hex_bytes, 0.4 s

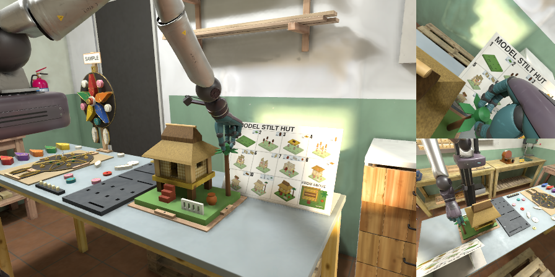R 52 260 963, 2 100 1, 54 -2 84, 21, tips 15 28 124, 25 64 125, 6 64 125, -10 42 56, -22 42 51. Base. Camera 455, -1 23 97, 100 4 0

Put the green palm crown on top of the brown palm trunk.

80380576A8008008008EB80178E8027FB8788018008838018037E884B8047E983E800800800
